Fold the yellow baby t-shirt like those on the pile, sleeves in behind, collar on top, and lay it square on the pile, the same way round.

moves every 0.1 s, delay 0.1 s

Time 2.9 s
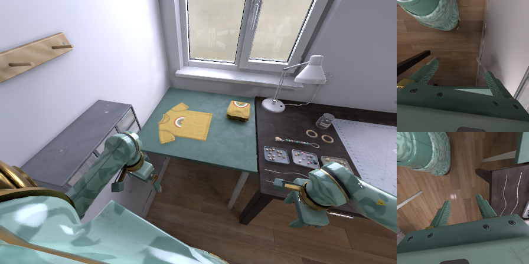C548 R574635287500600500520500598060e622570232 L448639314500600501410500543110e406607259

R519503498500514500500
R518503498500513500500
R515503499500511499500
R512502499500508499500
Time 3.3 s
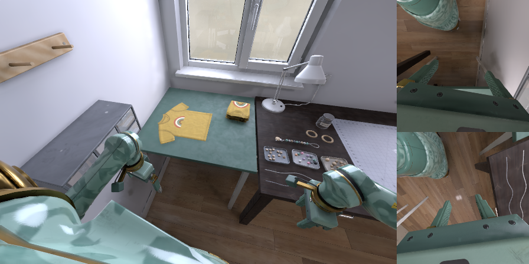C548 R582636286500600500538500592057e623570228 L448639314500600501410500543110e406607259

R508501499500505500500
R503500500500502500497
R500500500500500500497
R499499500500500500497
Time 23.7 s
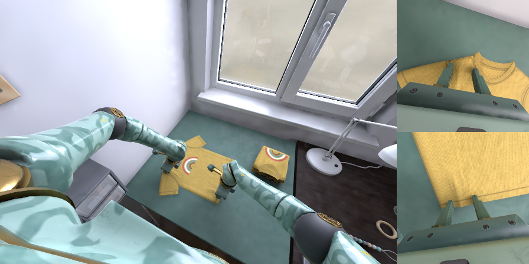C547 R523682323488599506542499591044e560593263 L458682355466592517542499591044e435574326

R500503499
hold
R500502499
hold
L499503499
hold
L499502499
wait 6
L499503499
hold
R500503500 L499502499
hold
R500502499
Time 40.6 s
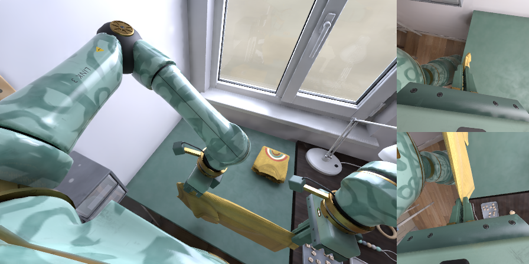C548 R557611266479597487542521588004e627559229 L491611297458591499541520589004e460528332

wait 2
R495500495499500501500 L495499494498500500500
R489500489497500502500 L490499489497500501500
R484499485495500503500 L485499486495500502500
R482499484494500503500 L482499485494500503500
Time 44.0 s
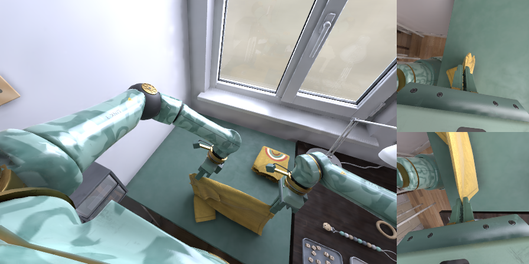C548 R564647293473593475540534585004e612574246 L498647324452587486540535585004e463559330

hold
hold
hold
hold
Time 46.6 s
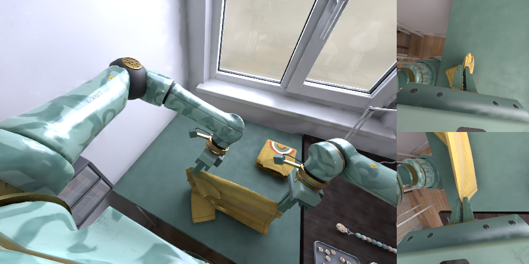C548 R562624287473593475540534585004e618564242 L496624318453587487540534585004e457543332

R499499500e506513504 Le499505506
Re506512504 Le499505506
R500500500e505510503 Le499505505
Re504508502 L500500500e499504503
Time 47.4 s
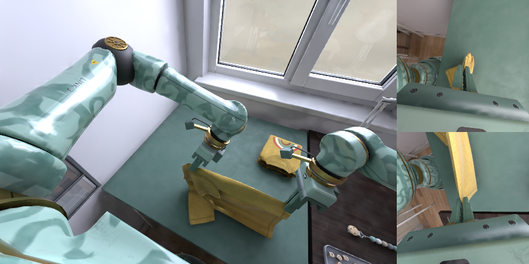C548 R560613284473593475540534585004e620560240 L494613314453587487540535585004e454535332

hold
hold
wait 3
R500500500 L500501500
R501502502 L501502502
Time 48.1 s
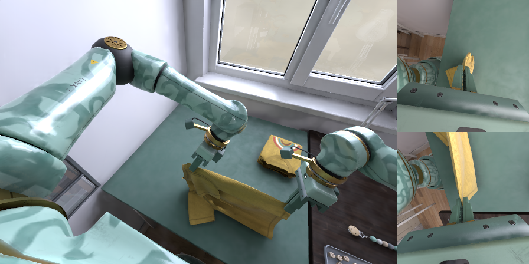C548 R560613284473593475540534585004e620560240 L494612314453587487540535585004e454535332

R502504504 L502504504
R503507507 L504507507
R504509509501500500500 L505510510
R506511510 L505511511
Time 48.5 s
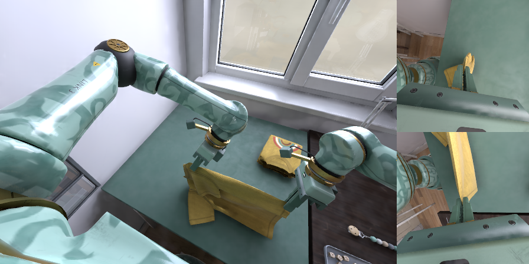C548 R561615286473593475540534585004e619561241 L495615317453587486540535585004e456537332

R506512510501500499500 L505512512501500500500
R505512511 L506512512
R505512511 L506512512
R506512511501500500500 L506512512
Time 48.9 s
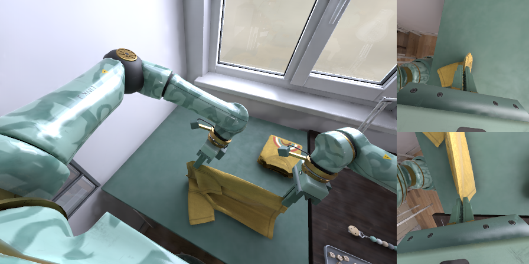C548 R563620291473593476540533585004e617562243 L498620322452587487539534585004e459542331

R506512511 L505512512
R505511511502500499500 L505512512
R505511511 L506512512
R506512511 L506512512
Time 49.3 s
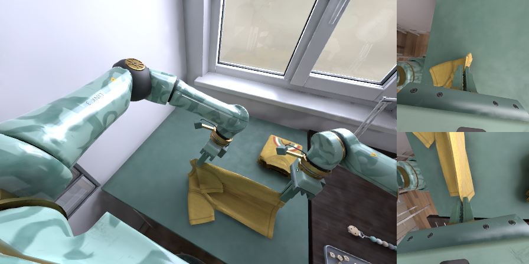C548 R565625296474594478540531586004e615564245 L500625328452587487539535585004e462546330

R506512511501500499500 L506512512
R505512511502500499500 L506512512
R505512511 L505512512499500500500
R505512511501500500500 L505512511
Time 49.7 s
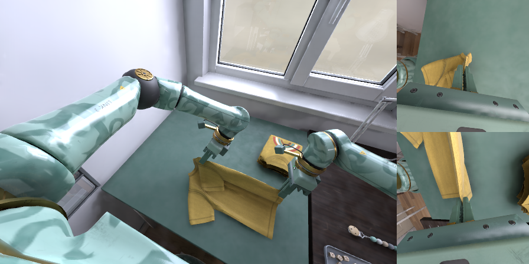C548 R568631301475595479540530586004e612566248 L503630333452587487539535585004e465552329

R506512510501500499500 L505513511
R505512510502500499500 L506513512500501500500
R505512511 L506512512
R505512511501500499500 L505512511499500500500
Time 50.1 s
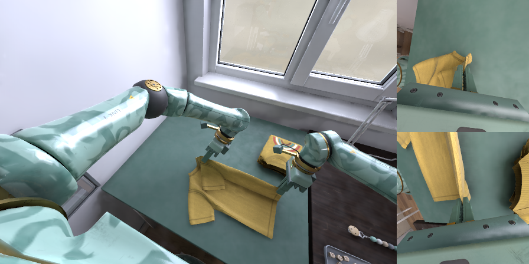C548 R570636306475595481541528587004e609568250 L505636338452586486540536584004e470557326

R505512511501500499500 L505513512
R505512510502500499500 L505513512
R505512510 L506513511
R505512509 L505512511
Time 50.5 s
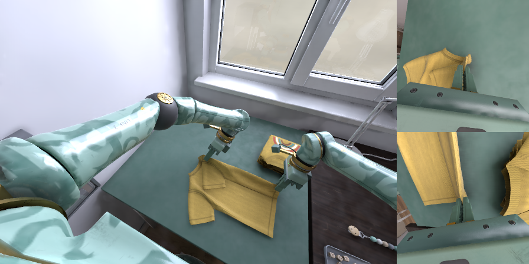C548 R572642311476596482541526587004e605570253 L508641343452586484539537584004e477564321

R504511509501500499500 L504511510
R504509507502500499500 L503510508
R503506504 L503507505
R501503502 L502503502
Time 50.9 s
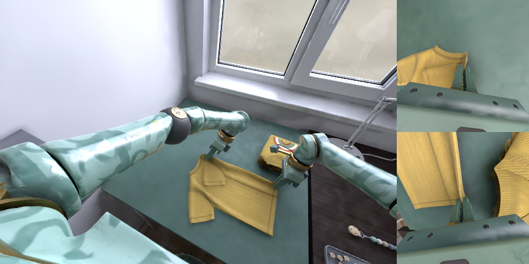C548 R574646314477596484541525588004e603571255 L509646347452586484539537584004e485569314

hold
hold
hold
R500499500500500500514 L499499500500500500514
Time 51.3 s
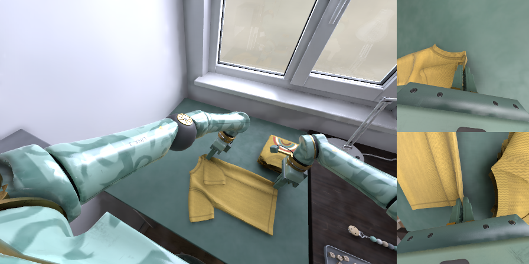C548 R574647315477596484541524588004e602571256 L510646348452586485539537584004e486569313

hold
hold
R500500499
hold
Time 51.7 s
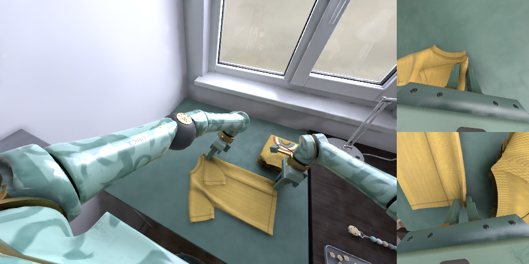C548 R574647315477596484541524588018e602571256 L510646348452586485539537584017e486569314

hold
hold
R501498503 L502499502e507502495
R502495506 L503497504
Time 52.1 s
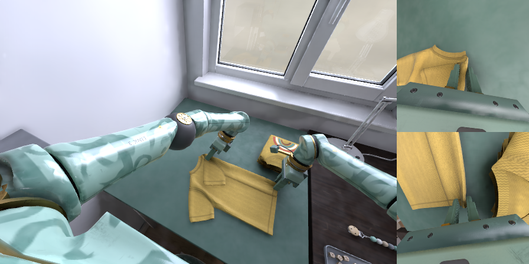C548 R574646315477596484541524588018e602571256 L510646348452586485539537584018e487569313

R503491507 L504492505501500500500
R503487507 L503487506502500499500
R502484505 L503485505504500498500
R501483504 L502484504506500497500
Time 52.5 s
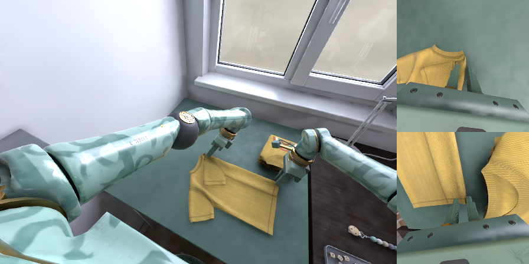C548 R575641318477596484541524588018e602568258 L511641351453587487540534585018e485566316

R501484502501500499500 L501483502506500498500
R500485499502500499503 L499484500505500498503
R499485496503500499500 L498485496504500498500
R497486494504500498500 L497486493504500498500
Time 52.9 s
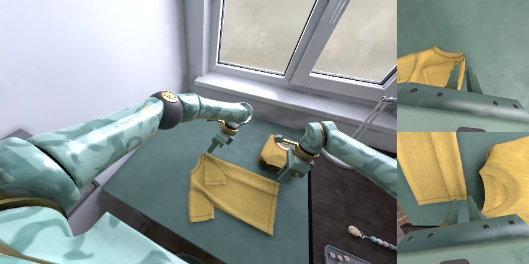C548 R576635318478597487541521588021e605565256 L511635351456590495541525588021e475558324

R496487492504500498500 L495486491504500498500
R495488490504500498500 L494487489504500498500
R496490491503500499500 L495490489503499498500e487484508
R496493493502500499500 L496493492502499499500
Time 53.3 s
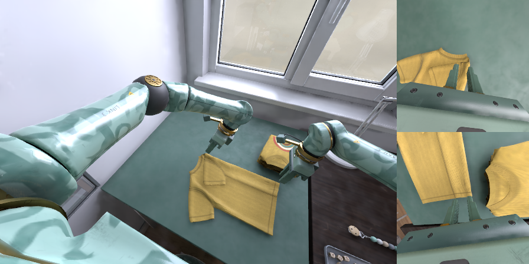C548 R574630314481598493542515590021e611563251 L510630347459591501542518589021e468551328

R498497496 L498496496
hold
L500500499
hold
hold
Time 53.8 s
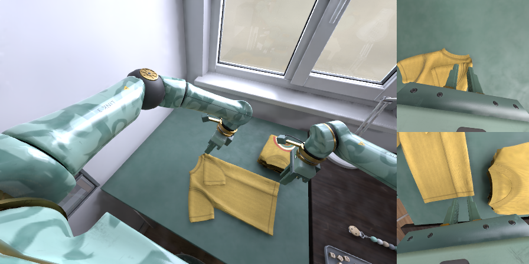C548 R573629313482598493542514590021e611563250 L509629345459591501541518589021e467549328

hold
hold
L499499499
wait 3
R498499496500500499500 L500499494501500499500
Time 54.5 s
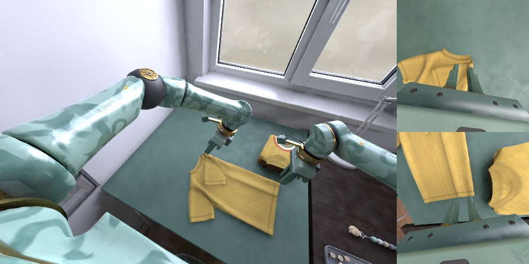C548 R573629313482598493542514590021e611563250 L509629345459591501541518589021e467549328

R496499491501500498503 L499499487502500499503
R494499486502500497500 L498499480503500499500
R492500483502499496500 L498499476504500498500
R491501482501499495500e504504491 L497500472504500498500
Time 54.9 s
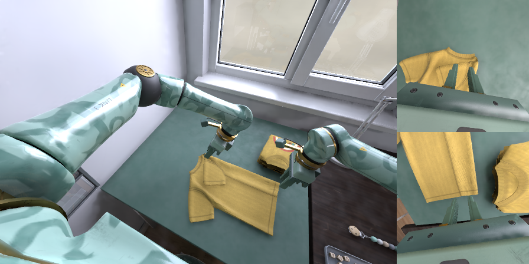C548 R571629308486599495542510590024e614563248 L508629338461592505542513590024e464547329

R490502481501500495500e504504492 L496500470504500498500
R491502480502500495500e505502492 L496500470504500498500
R491502480502500494503 L496500470504500498504
R491502480502499494500 L496500471504500498500
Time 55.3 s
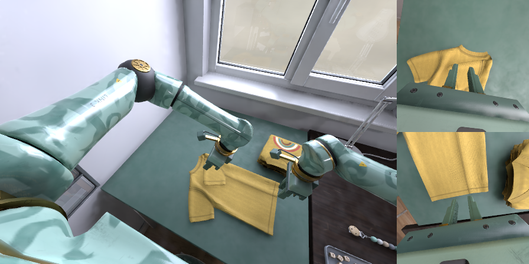C548 R567630300494600498543504590027e615564244 L507629325464593512543505590027e463544330

R491502481502499495500 L494500471504500498500
R491503481501500497500 L494501470503500499500
R490504481500500498500 L494502469
R490505481 L493504469
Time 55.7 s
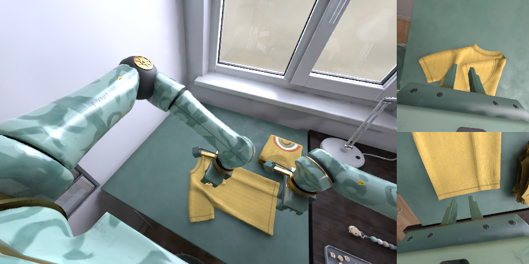C548 R564632292500600500542500591027e616565242 L505630312466593516543500590028e466543329

R490505481 L491505469
R490507481 L491507469
R490509482 L491509470
R491510484 L492511472
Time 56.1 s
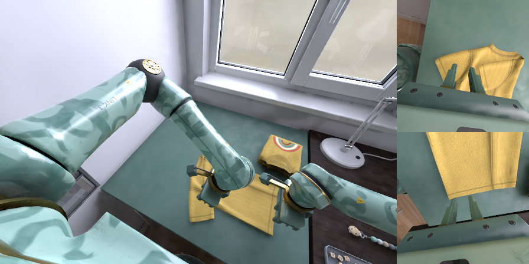C548 R560635284500600500542500591027e617567240 L501634299467593516543500590028e470545328

R492512485 L492512475
R494514488 L493514479
R495515491 L494517483
R496514494 L496516488
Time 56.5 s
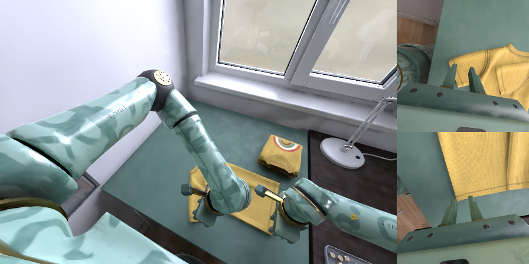C548 R557641279500600500542500591027e616571238 L499640290467593516543500590028e474550326

R498512495 L497513492
R499507497 L499507495500500500500e500509498
L499502498
hold
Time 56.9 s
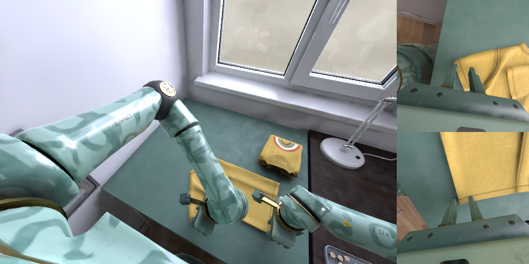C548 R556644277500600500542500591027e615573238 L498644288466593516543500590028e475554325

hold
R501503501 L500503501
R502506503 L500506503
R502507504 L499507504501499501500
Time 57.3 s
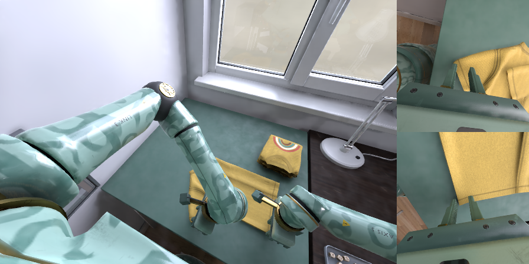C548 R557646278500600500542500591027e615574238 L498645289466593516543500590028e474555325

R502506503 L499506504
L500504502500500500500
R500501500
R500500500500500499497
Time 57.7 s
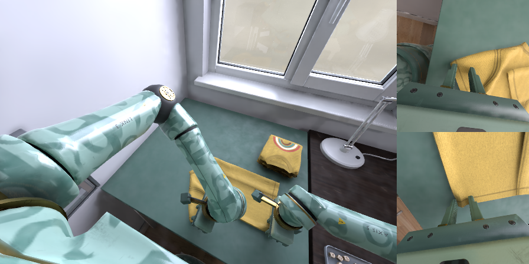C548 R557648279500600500542500591027e615574238 L498647290466593516542500591028e474556324

R500500500500500499496
hold
R500499500500500500503
hold
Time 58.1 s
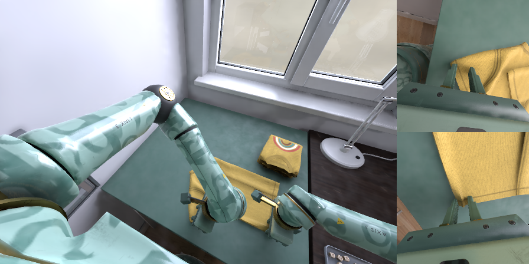C548 R557648279501600500542500591026e614574238 L498647290466593516542500591028e474556324

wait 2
R499500500
R499501500 L500501500
R500502500 L500502500
R500503499 L499502500
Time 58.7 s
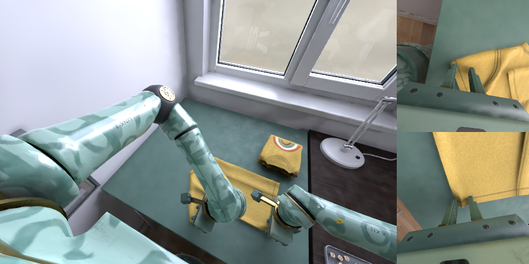C548 R557648279500600500542500591026e614575238 L498648290466593516542500591028e474557324

R500503499 L499502499
L500502499
R500503499 L500502500
L500502500
